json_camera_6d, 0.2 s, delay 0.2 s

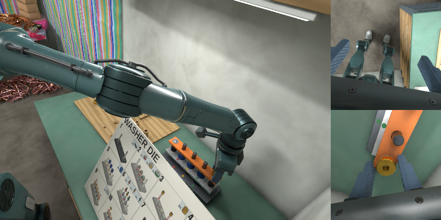R 159 197 624, -13 78 62, 25 -58 78, 37. L -703 -344 620, -12 78 62, 94 -12 33, 110. Base. Camera 637, 12 -78 -62
{"right": {"position": [0.159, 0.197, 0.624], "rotation": [-0.959, -0.254, 0.125, 0.254, -0.576, 0.777], "gripper": 0.037}, "left": {"position": [-0.703, -0.344, 0.620], "rotation": [-0.329, -0.616, 0.716, 0.937, -0.115, 0.331], "gripper": 0.110}, "base": [0.000, 0.000, 0.000]}

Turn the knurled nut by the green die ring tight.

{"right": {"position": [0.159, 0.198, 0.624], "rotation": [-0.795, 0.297, -0.529, -0.594, -0.559, 0.579], "gripper": 0.037}, "left": {"position": [-0.703, -0.345, 0.620], "rotation": [-0.329, -0.616, 0.716, 0.937, -0.115, 0.331], "gripper": 0.110}, "base": [0.000, 0.000, 0.000]}
